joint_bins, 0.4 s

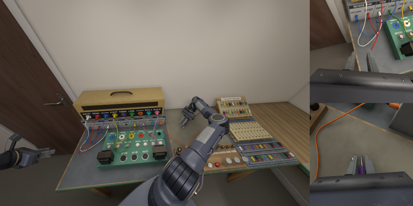R joints 87 66 64 51 -43 96 -130, 316 -601 37, 3 58 -81, 100 -5 0, 18. L joints 54 65 86 86 -66 64 -26, 588 219 205, 36 -49 -80, -81 -59 0, 28. Torso joints 558. Base. Head -40 41. Camera 37 -55 760, 58 -48 -66, -64 -77 0

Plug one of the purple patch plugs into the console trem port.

124 135 124 117 126 128 121 59 128 128 128 128 128 128 128 64 128 128 128 128 128 128
